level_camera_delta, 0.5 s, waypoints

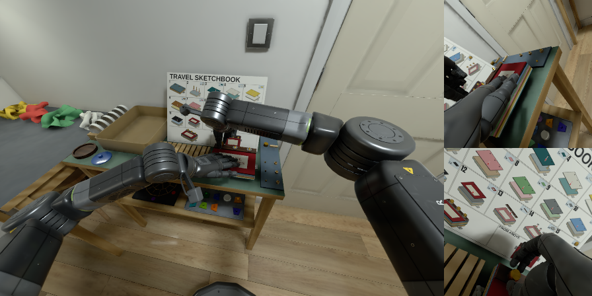R -7 378 435, -5 100 0, 29 1 96, 18, tips 14 29 124, 24 63 125, 6 62 125, -10 41 57, -22 40 52. L -29 425 285, 9 99 8, -77 12 -62, 30, tips 56 -104 75, 27 -143 97, 4 -153 102, -18 -145 98, -40 -123 85. Base. Head 4 33. Camera 1257, -1 68 73, 100 1 0

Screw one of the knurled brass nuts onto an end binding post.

R501501499505379500504t501499500i500502500m500502500r500500505l501499504 L497511498494500505485t500500500i500500500m500523519r500501501l500501501 B500500500
